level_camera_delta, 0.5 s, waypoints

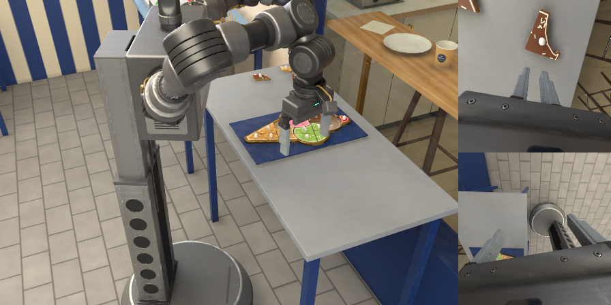R 156 660 908, 0 100 0, -81 0 -58, 110. L 285 1019 1917, 0 100 -1, 99 0 11, 20. Base. Camera 1945, -2 61 80, 100 3 0

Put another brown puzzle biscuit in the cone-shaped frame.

R500500499 L499502530501501500500 B500500500
